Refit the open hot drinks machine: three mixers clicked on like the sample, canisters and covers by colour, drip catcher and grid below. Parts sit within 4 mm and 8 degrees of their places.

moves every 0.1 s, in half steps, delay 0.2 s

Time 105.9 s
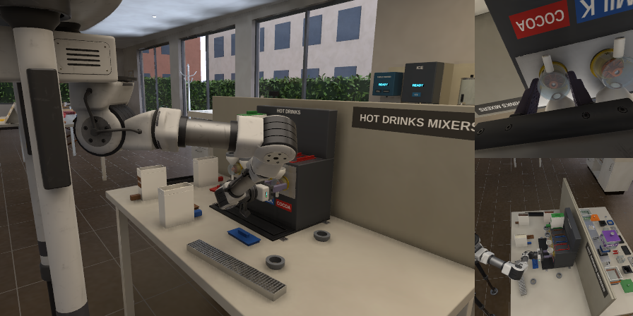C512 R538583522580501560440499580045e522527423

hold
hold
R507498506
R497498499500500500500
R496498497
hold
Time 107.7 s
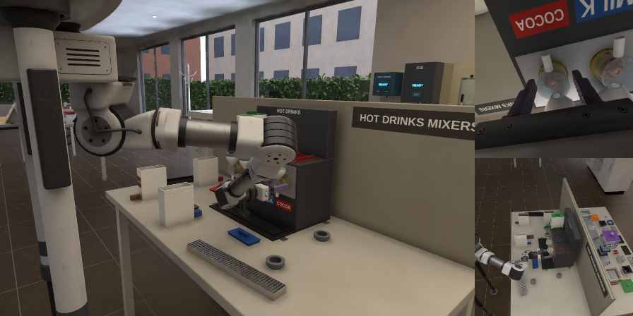C512 R536583521580501560440499580060e522527422

R450504446493502512500e500490471
R463510436483506530500e499470452
R482520429477510549514e498448430
R494526423473510559500
R500528420471510560500
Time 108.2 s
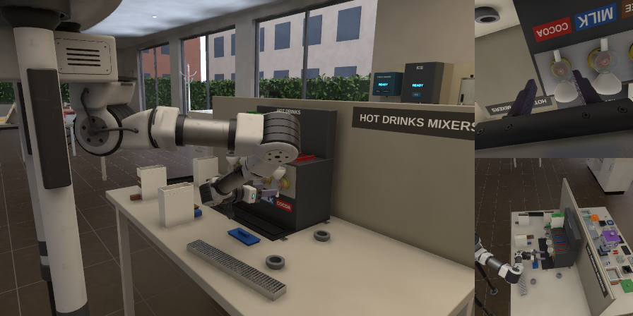C512 R526585506579524556444495582060e522521410

R503532417471508560500
R504534414471508560500
R504538410469508561500e464416438
R503540408468508559500e465450439
R502544411467508557500e474486446
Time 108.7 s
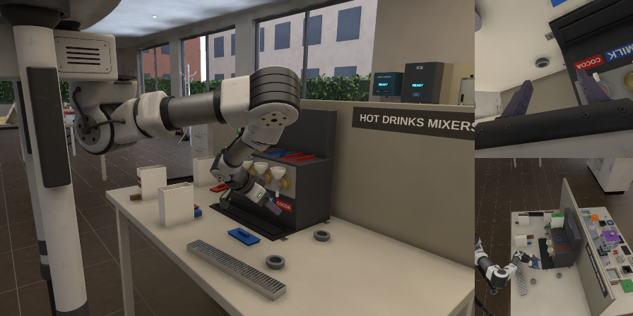C512 R526593486558571539453491588074e517503393

R502550415466506558500e486496471
R499554423465504557500e500498500
R497554433467502551500e511508523
R495550452474500539500
R496544473484500523500
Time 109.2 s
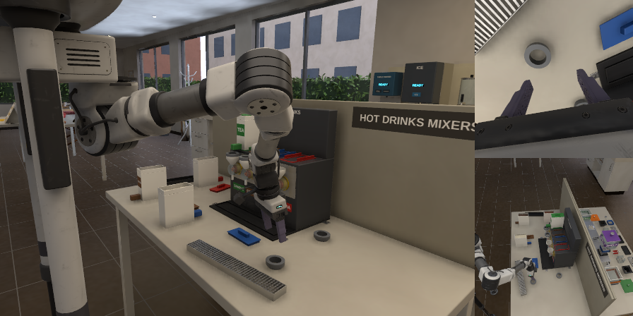C512 R526607462509599507461497592074e512498384

R497528488492500511500
R498510496
R499500498
hold
hold
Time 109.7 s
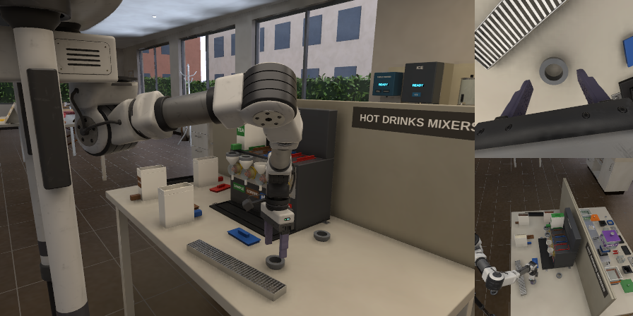C512 R526613458498600499461500592074e514502387

hold
R501528502
R503554501500500500460
R503552501500500500460e510532513
R502532499502500499460
R498512501
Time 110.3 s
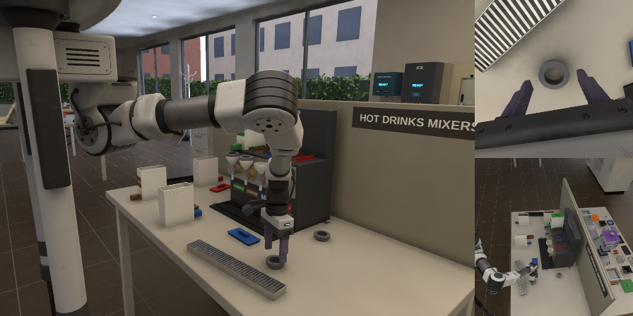C512 R526619458498600499461500592074e515506387

R498504501500500500460
R500500500500500500460
R500500500500500500490
R500500500500500500490
R500500500500500500490
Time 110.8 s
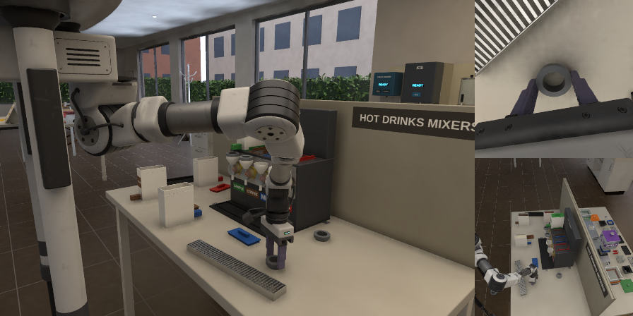C512 R526623458498600500461499592054e516509388

hold
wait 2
R501474502
R502442504497496499500
R503408516489486501500e494434520
R506388532484476503500e498434538
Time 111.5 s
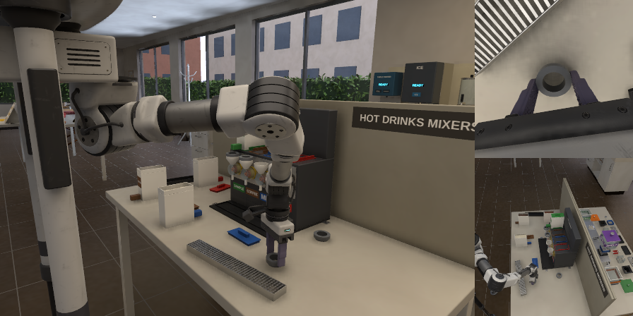C512 R526619459498600500461500592054e516508388

R507382552484474503500e503462539
R508384565488476503500
R508390578495480504500e509492542
R508394587501486502500e510496544
R510400595509492500500e508492549
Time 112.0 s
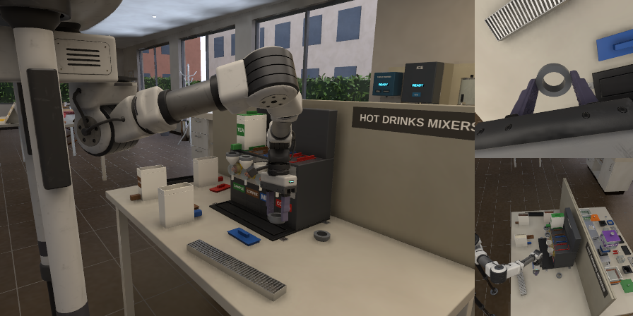C512 R528590470498599488443509581054e515495396

R509406604515496499500e505484553
R510416610515498499500e505486566
R513426616511500499500e511512579
R516444618e510524597
R518468613e503518609
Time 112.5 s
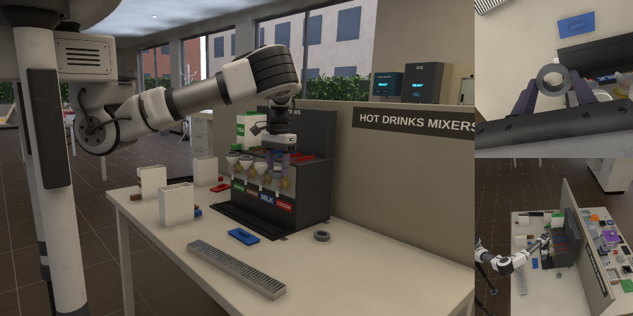C512 R532563500498600497438501578054e518493414

R513498584
R508522549
R507524519
R503510505502500499500
hold
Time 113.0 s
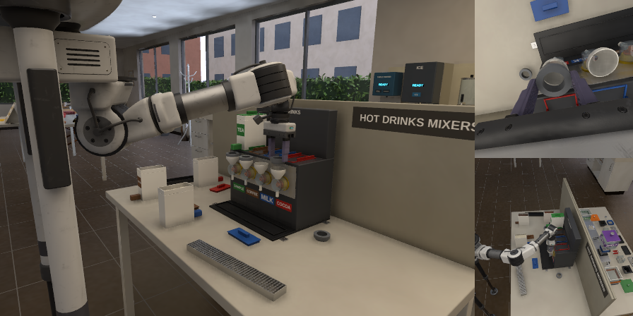C512 R535562519498600498438501578054e518498433

hold
R502512499
R503524501502500499500
R500524500
R500518500
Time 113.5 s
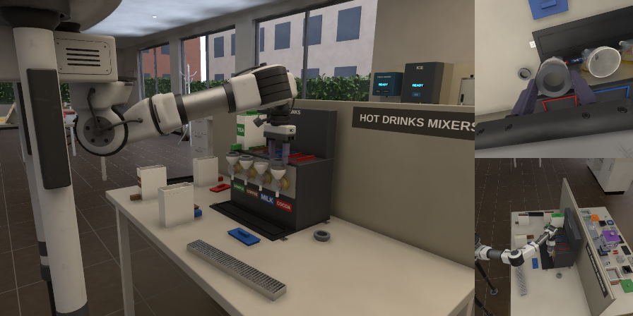C512 R535565520499600499438500578054e519500432

R500514500
R500512500
hold
hold
hold
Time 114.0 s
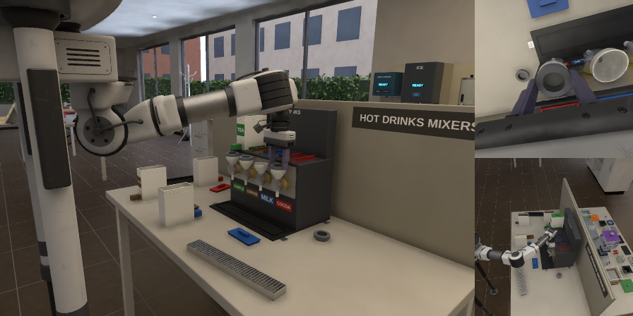C512 R535568520499600499438500578054e519501432

hold
hold
R500502500
hold
hold
R500502500500500500512
Re498492501
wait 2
R500500500
hold
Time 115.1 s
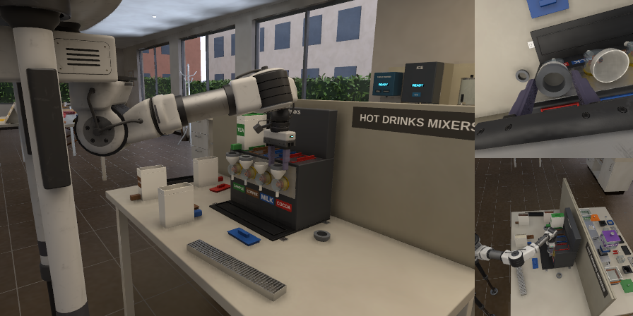C512 R535568519499600499438500578065e519500432

hold
hold
hold
R500478500
R501456493
R512452465
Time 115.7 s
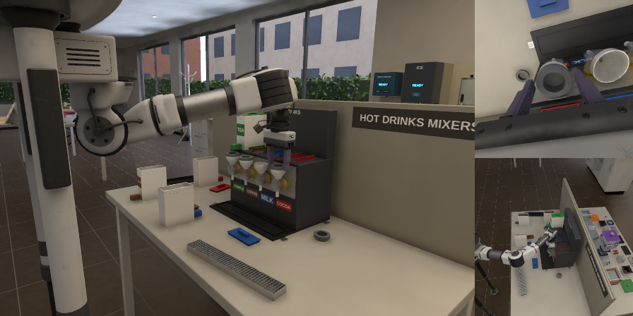C512 R535568519499600499438500578066e519500432

R525468437498500501508e500480445
R551494416e502490435
R569522412500496500500e505508436
R581552428502486504500e509536454
R585574451501480506500e512556483
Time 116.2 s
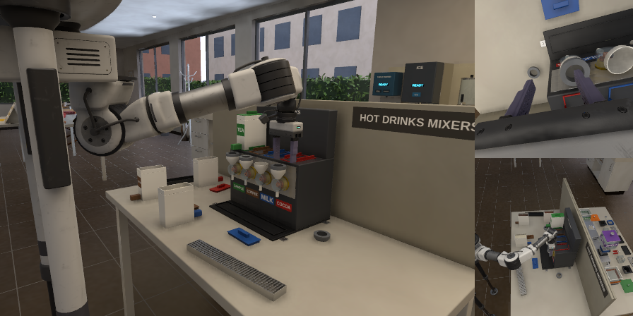C512 R541560508499600499438500578066e519496422

R583592474500484504500e512564512
R575604491e511566532
R563612508499502498500e505568544
R552616517500510496500e504572551
R539618521499516494500e500570551
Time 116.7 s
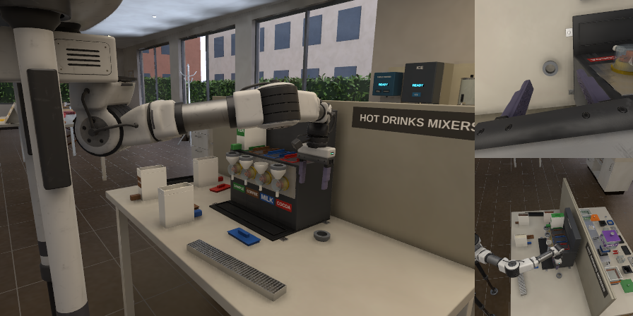C512 R562580496495600500429496571074e522510419

R525614521499518494500e494562549
R512594516500512496500e494550538
R504562509e495530522
R500534504e498522510
R501510502499500498500
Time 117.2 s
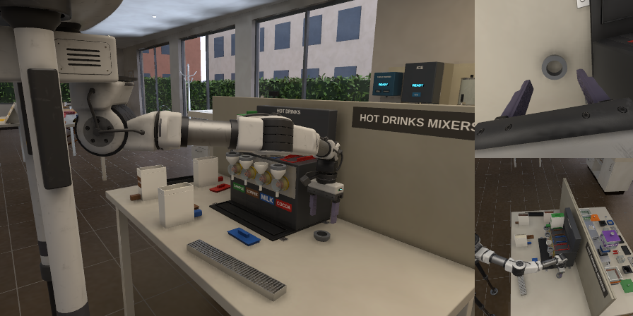C512 R571611501497600500438499579074e521528432

hold
hold
hold
hold
R500530500
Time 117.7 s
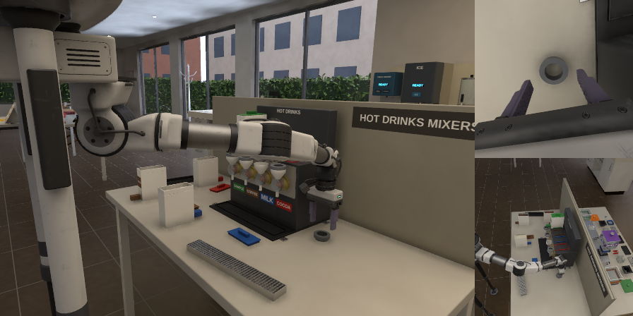C512 R571614501498600499438499578074e521530433

R500556500500502500460
R500554500500500500460
R500532500502500499460
R500514500
R500502500500500500460
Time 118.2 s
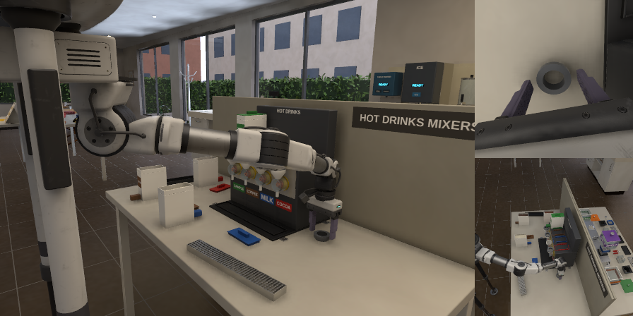C512 R571623501498600500438499579065e519536435

R500500500500500500490
R500500500500500500490
R500500500500500500490
hold
R500500500
hold
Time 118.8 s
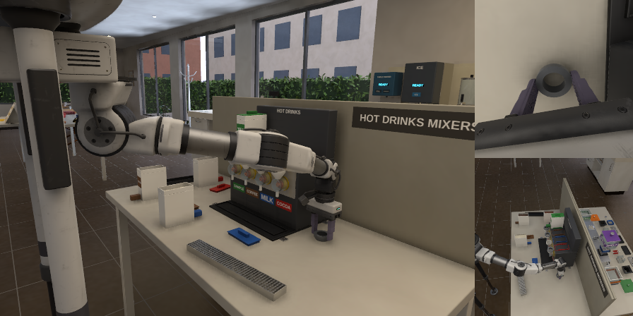C512 R571624501498600500438499579055e519536435

hold
R500476500
R499446498e508464485
R493412494e511444468
R486392489e512432459
R474380483e509424449
R464378480e504426443
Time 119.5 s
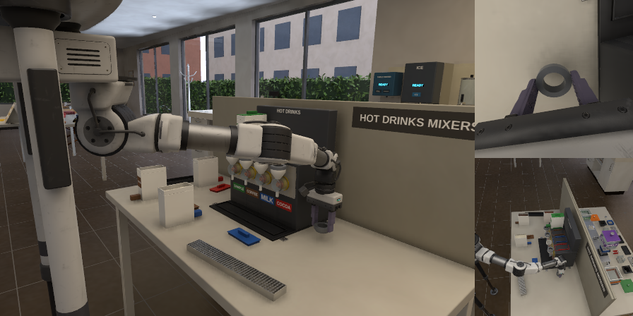C512 R571613501499600500438499579055e521529431

R453382480e498424445
R444386484e495426456
R437388497495500503500e490430474
R429394509490500502500e489436501
R425406529479498503500e488440545
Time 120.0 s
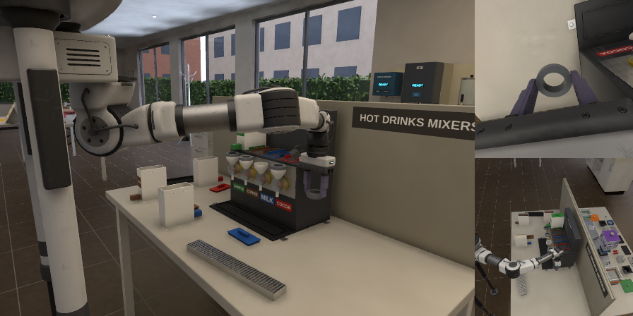C512 R559579496499600499438500579055e521505416

R423418548469498506500e484446587
R423434572473500504500e483464608
R425450589481500502500e478480608
R428470600494500501500e476492600
R432488608506500499500e478502584
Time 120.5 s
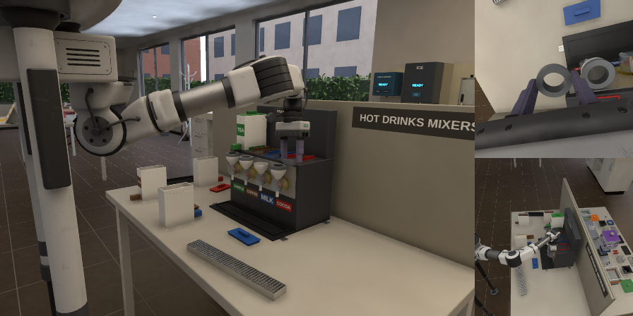C512 R539556507497598479438515577055e516493436

R438512607521500499500e488514554
R445530599531500496500e498520528
R465540570528500498500e504524505
R480542538520500500500e507520497
R494528516511500499500e506514490
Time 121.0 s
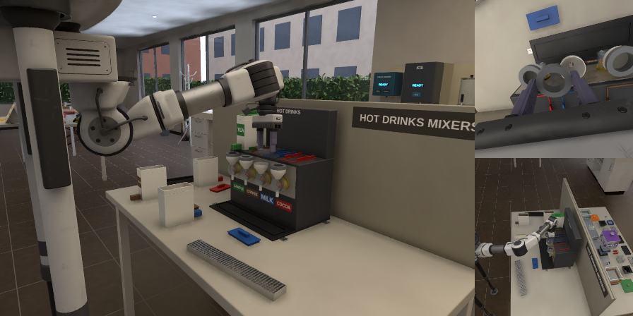C512 R524557532499599489438507578055e513496449

hold
R500500500
hold
R502504499
R501514497
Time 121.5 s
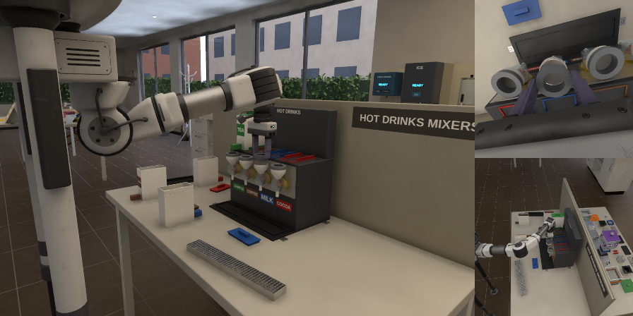C512 R521562537499600499438501578055e514499449

R501522497
R500524500
R500518500
R500514500
R500510500
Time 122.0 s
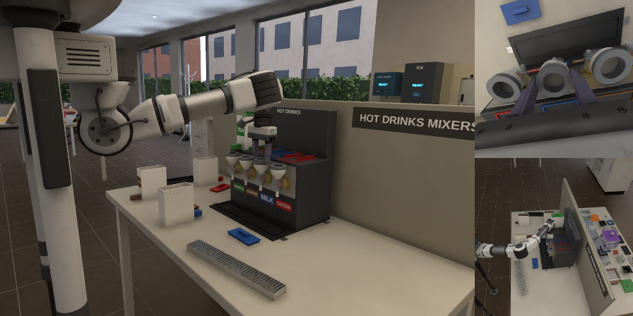C512 R521567537499600498438501578055e515501449

R500506500
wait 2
R500502500499500498511
hold
R500500500500500500500
hold
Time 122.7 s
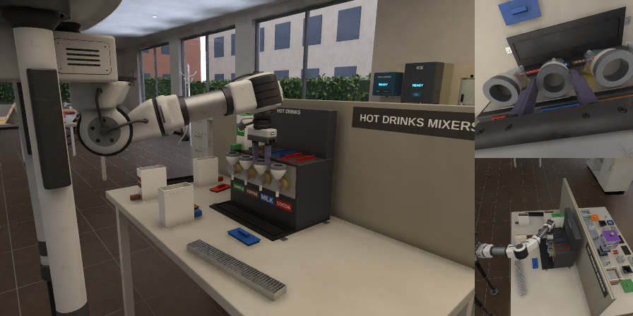C512 R521568537500600499438501578055e515502449

hold
hold
R500500500
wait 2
R500478500
R494458501e495476498
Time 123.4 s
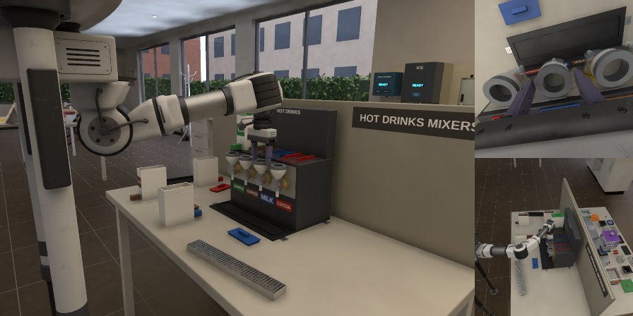C512 R521568537499600499438501578066e515502449

R470458501e493468499
R439472502500500500514e493474499
R409496503e494484505
R387516505e493492512
R377530503e492496520
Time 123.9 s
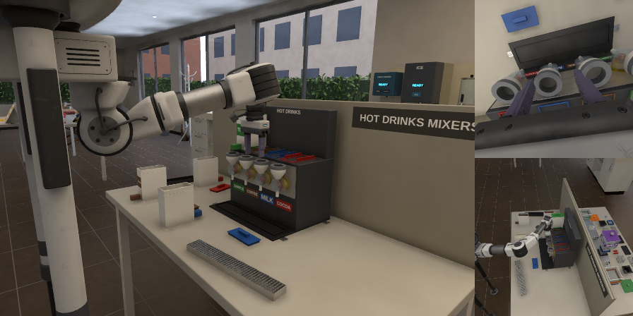C512 R513561537500600499438501578066e514497448

R377538501e490502527
R377540501498498505500e489512534
R376542499496496511500e489522538
R377544496492496515500e486526544
R378544496489498519500e482532551
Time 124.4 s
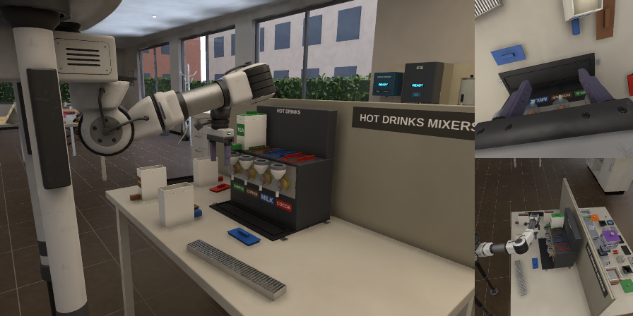C512 R480569537498600498437500578080e511496454

R381546497485500520500e479542554
R392548496484502518500e477550555
R422546495484504514500e480540543
R455538493489504510500
R482522495
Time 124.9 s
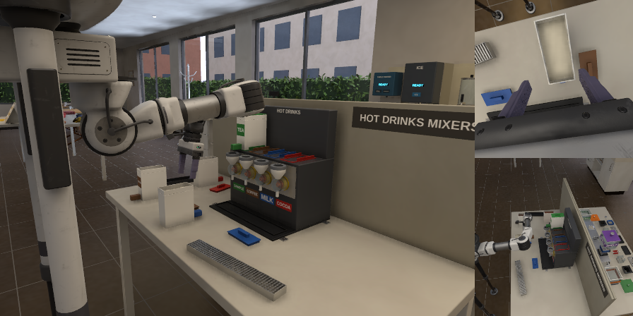C512 R448583536482597485437501578080e505508470

R496508497499500503500
R500500500
hold
hold
hold
R496532495
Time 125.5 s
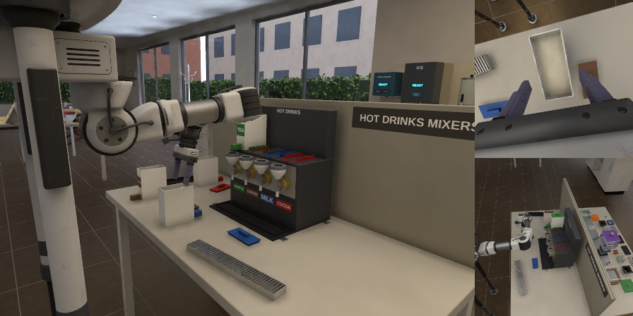C512 R446585535479596483438501578080e505510471

R489564490500502500496e500530504
R483576488e497536508
R486568489e495530509
R489548490500500500496
R493528494
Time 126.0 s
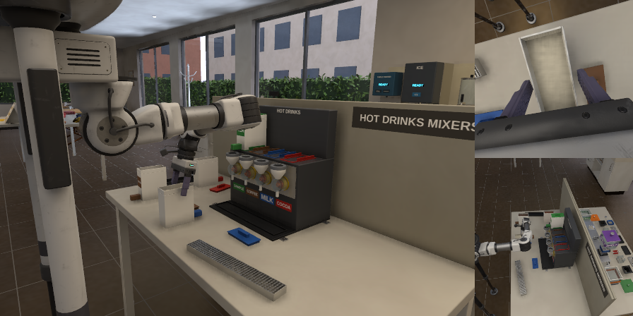C512 R443600533479596483439501579076e504517473

R496514497500500500496
hold
R500500500500500500496
hold
R501498502500500500496
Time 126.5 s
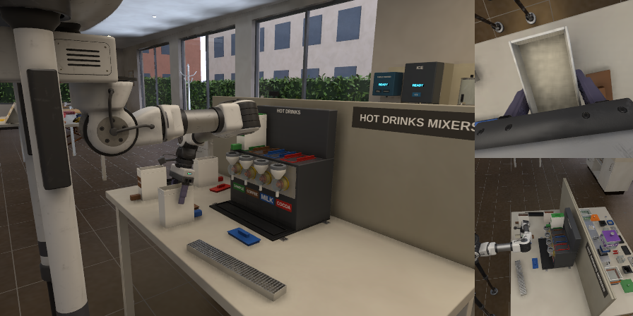C512 R442604532479596482439501579063e504519473

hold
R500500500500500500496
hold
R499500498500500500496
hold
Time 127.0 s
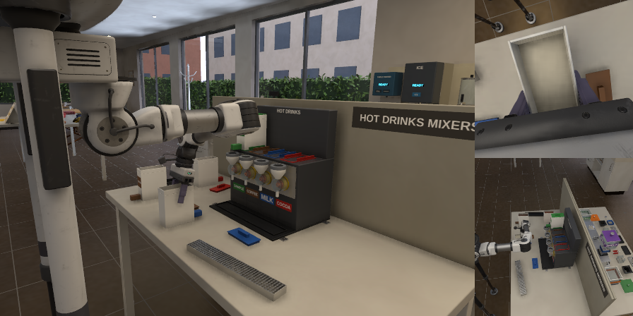C512 R442603532479596483439501579056e504519473

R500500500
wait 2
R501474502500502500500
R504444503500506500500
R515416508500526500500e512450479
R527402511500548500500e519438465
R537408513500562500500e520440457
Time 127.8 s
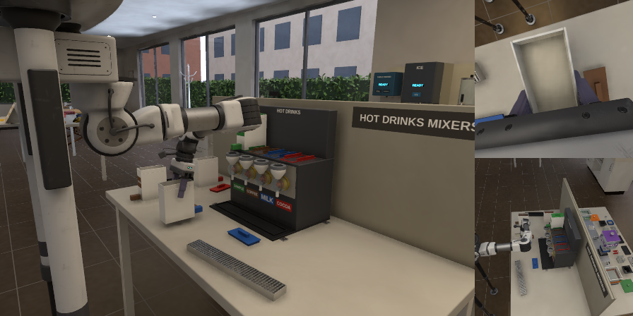C512 R443593533478596485446501584057e505514471

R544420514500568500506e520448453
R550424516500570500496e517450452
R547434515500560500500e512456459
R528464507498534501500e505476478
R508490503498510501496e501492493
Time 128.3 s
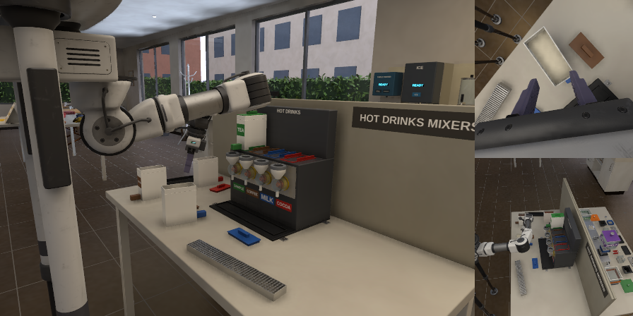C512 R455571537474597499502501600049e510499459

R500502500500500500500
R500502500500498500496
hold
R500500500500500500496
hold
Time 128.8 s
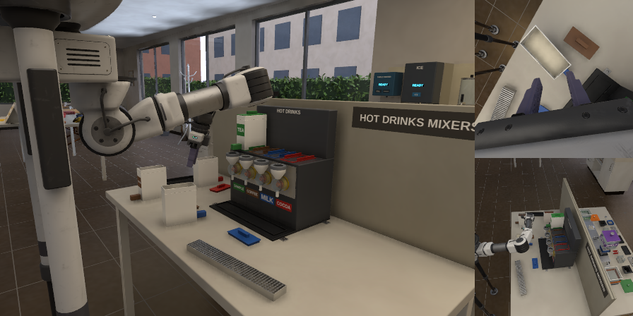C512 R456570537474596500506502600041e510498458

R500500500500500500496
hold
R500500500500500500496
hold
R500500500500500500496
